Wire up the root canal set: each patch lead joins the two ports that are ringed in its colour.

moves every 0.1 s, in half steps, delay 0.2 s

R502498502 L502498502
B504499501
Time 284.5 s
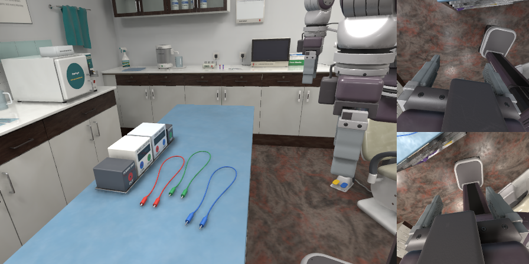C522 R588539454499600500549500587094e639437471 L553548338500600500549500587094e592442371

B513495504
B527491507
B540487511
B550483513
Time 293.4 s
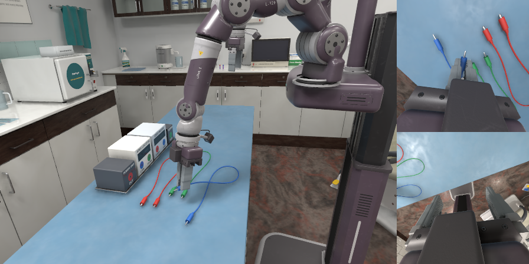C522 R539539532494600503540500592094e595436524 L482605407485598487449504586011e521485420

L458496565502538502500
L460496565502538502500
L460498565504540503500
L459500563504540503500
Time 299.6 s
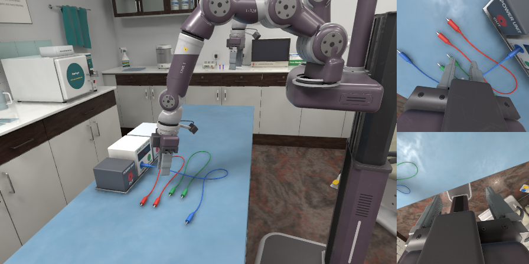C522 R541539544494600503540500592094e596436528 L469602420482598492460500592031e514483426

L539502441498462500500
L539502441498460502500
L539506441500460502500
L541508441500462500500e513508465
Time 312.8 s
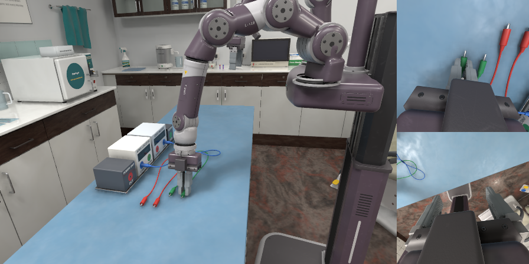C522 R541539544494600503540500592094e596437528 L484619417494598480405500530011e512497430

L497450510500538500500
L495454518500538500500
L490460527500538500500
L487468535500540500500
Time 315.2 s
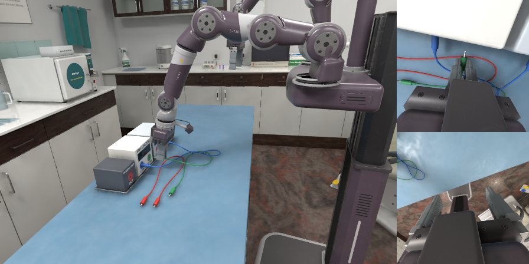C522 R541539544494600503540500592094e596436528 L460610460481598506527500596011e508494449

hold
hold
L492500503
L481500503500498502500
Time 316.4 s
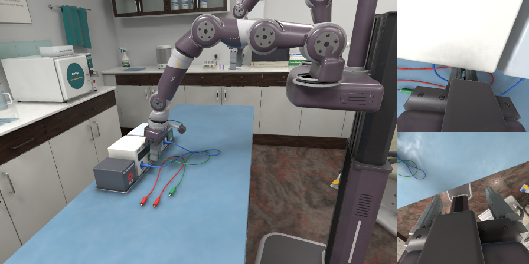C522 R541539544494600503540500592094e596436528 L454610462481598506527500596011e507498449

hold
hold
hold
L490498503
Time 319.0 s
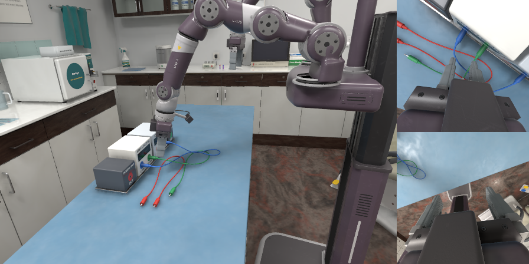C522 R541539544494600503540500592094e596437528 L461601451479598496480500598031e510485446

L520502458498460500500
L520502458498460500500
L520504458500462500500
L520504458500462500500
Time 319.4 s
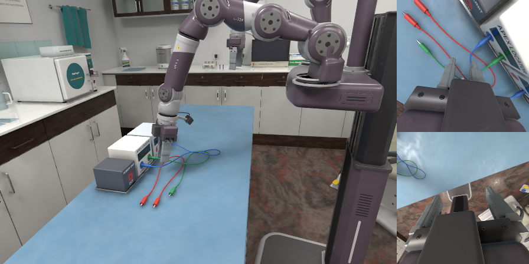C522 R541539544494600503540500592094e596437528 L465602442481598490453500588031e510484443

L518504458500460500500
L520506460500460500500
L520510460500460500500
L519512462498462500500
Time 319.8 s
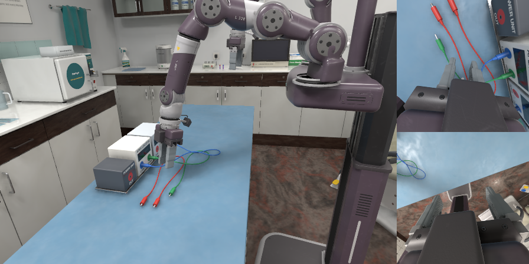C522 R541539544494600503540500592094e596437528 L468603434484598486433500574031e510484439

L519514462498462500500
L517516464500462500500
L517520466500462500500
L516520472500464500500
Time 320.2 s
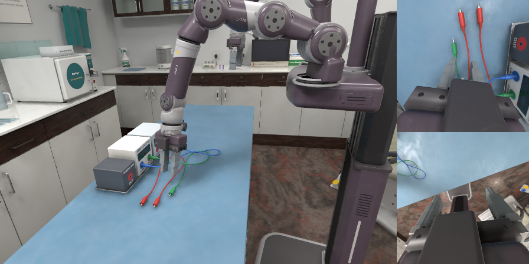C522 R541539544494600503540500592094e596437528 L472606426489598482415500552031e509487435

L510514483498476500500
hold
L504498501
hold
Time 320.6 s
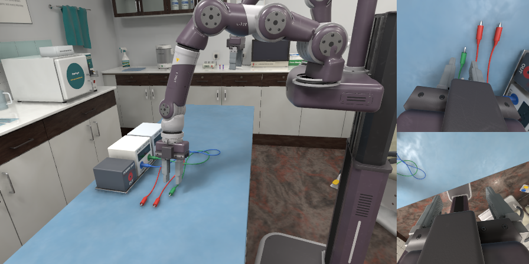C522 R541539544494600503540500592094e596437528 L474611420494598480405500530031e508490432

hold
L500512500502502502500
L498528502
L500534502
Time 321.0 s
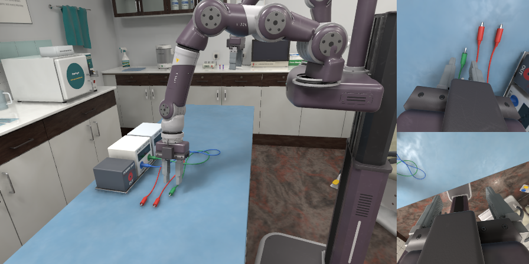C522 R541539544494600503540500592094e596437528 L474611420494598480404500529031e508491432

L500528500
L502520500
L502514500
hold
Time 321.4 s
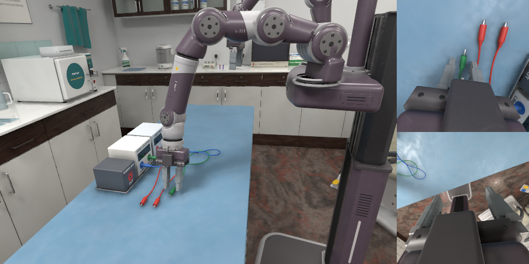C522 R541539544494600503540500592094e596437528 L474617420493598481405500530031e507496432

L502500500
hold
L502498500500500500468
hold
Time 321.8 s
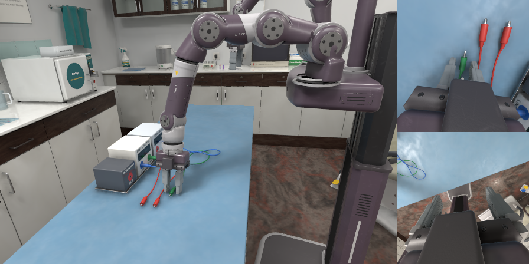C522 R541539544494600503540500592094e596437528 L474619420493598481405499530031e507498432

hold
hold
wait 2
L501476504500510500500
L503452508502520500500
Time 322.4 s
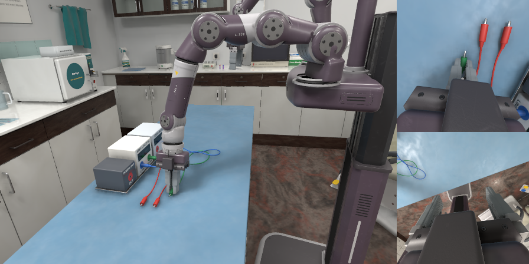C522 R541539544494600503540500592094e596437528 L474619420493598481405500530011e507499432

L503440525502528502500
L506444543502532502500
L507460568502536500500
L508478584502538500500
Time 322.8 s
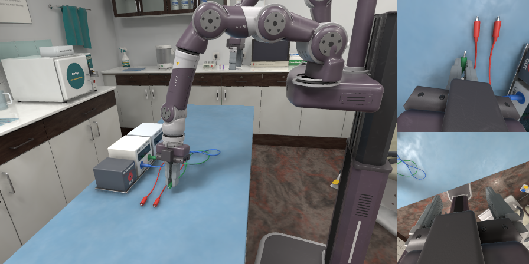C522 R541539544494600503540500592094e596437528 L474612422490598482409498542011e508491433

L507490590502540500500
L507496590504540501500
L509498590504538501500
L509498590504538503500
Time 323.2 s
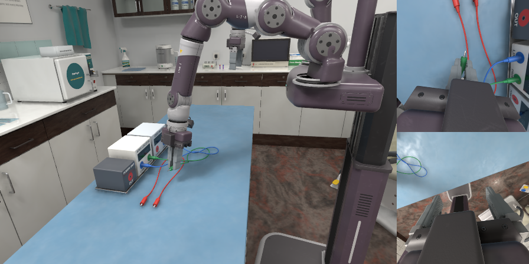C522 R541539544494600503540500592094e596437528 L474606441485598487426497568011e511484445

L511496590504538503500
L509496590504538501500
L509496592504540501500
L509498590504538501500
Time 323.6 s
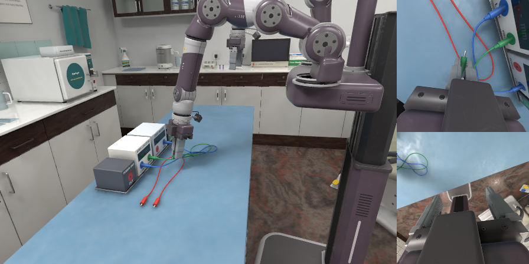C522 R541539544494600503540500592094e596437528 L476606457481598493445495583011e513484453

L509498590504538501500
L509498590504538503500
L511496590504540503500
L509496592504540501500
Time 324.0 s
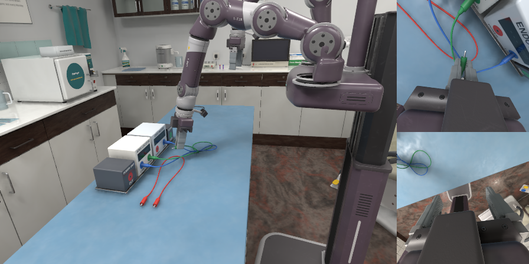C522 R541539544494600503540500592094e596437528 L477605477480598500470494595011e516485464

L507500590504538501500
L504504587504536501500
L496510582504536501500
L489516575504534501500
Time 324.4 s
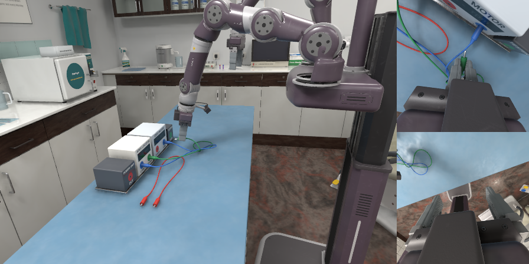C522 R541539544494600503540500592094e596436528 L479605496480598508498492600011e519487473

L485518561504530503500
L486518544504524503500
L489510523
L495502507502504500500
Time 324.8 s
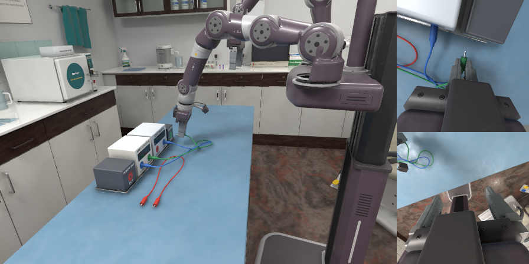C522 R541539544494600503540500592094e596436528 L477608511482597514522490597011e521495479

hold
hold
hold
L502498498
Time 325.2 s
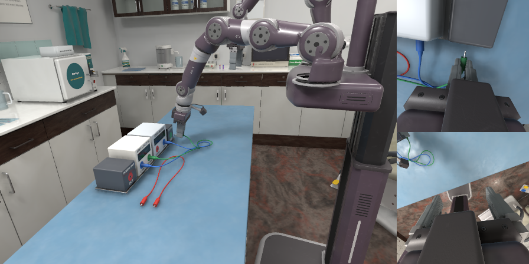C522 R541539544494600503540500592094e596436528 L475610515483597516528489595011e520499480

L498498498
L490500499
L484500500500498498500
L484498502
L486498502
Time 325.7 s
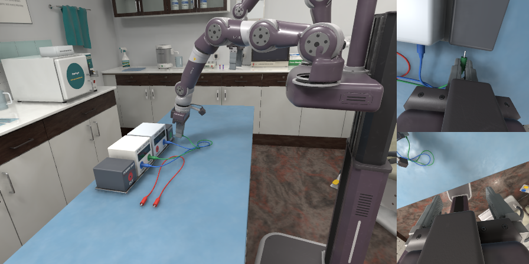C522 R541539544494600503540500592094e596436528 L473610515483597516527489596011e520500479

L483498504
L483498506
L475498505
L475498505
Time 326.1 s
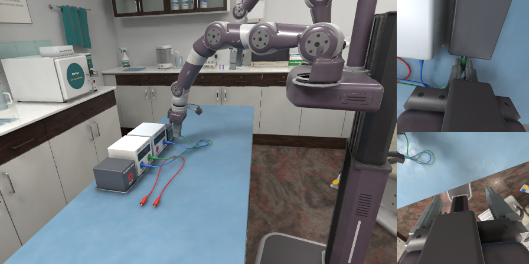C522 R541539544494600503540500592094e596436528 L471610516485598516527489596011e519502479

L475498503
L477498503
L482498501
hold
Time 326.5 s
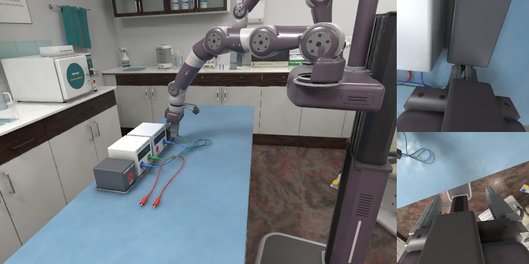C522 R542539544494600503540500592094e596437528 L468610516485598515527489596011e518507478

hold
hold
L488498500
L494498497
L499498496
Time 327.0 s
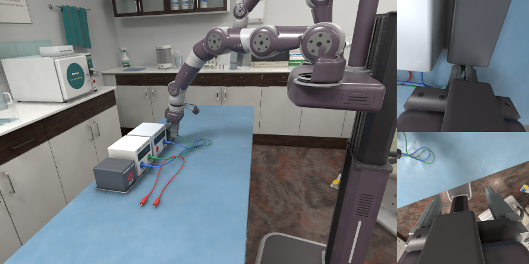C522 R542539544494600503540500592094e596437528 L468610516485598515527489596011e518507478

L503498496
hold
L503498496500500502520
hold
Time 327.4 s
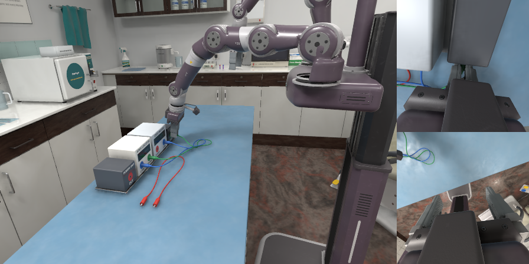C522 R541539544494600503540500592094e596437528 L468610516484597516527489596011e519505478

hold
hold
hold
hold
L508480497
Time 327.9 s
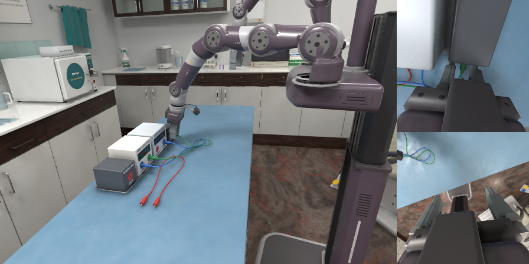C522 R541539544494600503540500592094e596436528 L468610516483597516527489596031e519504479

L515464494500498500500
L517460492498492500500
L518468488498488500500
L516472474498484498500
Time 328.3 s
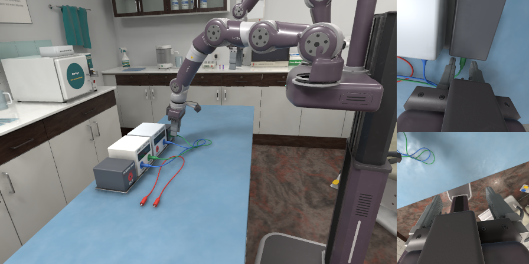C522 R541539544494600503540500592094e596436528 L470606515483597516526489596031e519500479

L510476455498478498500
L497486433498470500500
L486496415498466500500
L481500406496462497500
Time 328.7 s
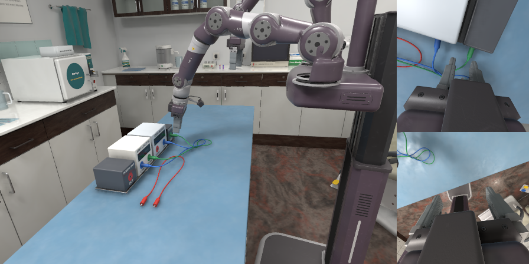C522 R541539544494600503540500592094e596436528 L472601509482598512513490599031e520491477

L481502404496460497500
L479500404496460499500
L481502404496462499500
L481502404496462499500
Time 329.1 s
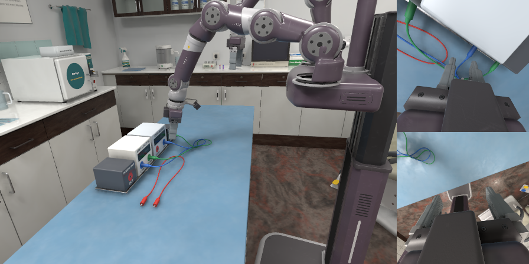C522 R541539544494600503540500592094e596437528 L468601490481598505485492599031e517488469

L481502404496462499500
L481500404496462499500
L481500406496460497500
L481502406496460497500
